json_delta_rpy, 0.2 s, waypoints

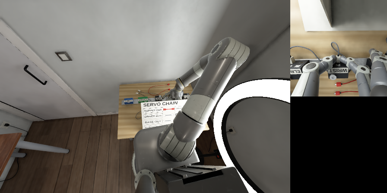R 467 -223 43, 2 0 -100, 17 99 1, 7, tips 0 -17 175, 30 99 175, 0 13 178, -30 94 176. Base. Camera 6 143 940, 52 -10 -85, -19 -98 0

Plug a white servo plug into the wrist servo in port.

{"arm": {"position": {"x": 5.7, "y": 0.0, "z": -0.1}, "rotation": {"roll": -0.2, "pitch": -0.4, "yaw": 0.1}, "grip": 0.00, "thumb": {"thumb_x": 0.0, "thumb_y": 19.7, "thumb_z": -8.9}, "index": {"index_x": 0.0, "index_y": -0.1, "index_z": 0.1}, "middle": {"middle_x": 0.0, "middle_y": -29.0, "middle_z": -15.0}, "ring": {"ring_x": 0.0, "ring_y": 0.1, "ring_z": -0.1}}, "base": {"forward": 0.1, "left": 0.0, "turn_left": 0.0}}
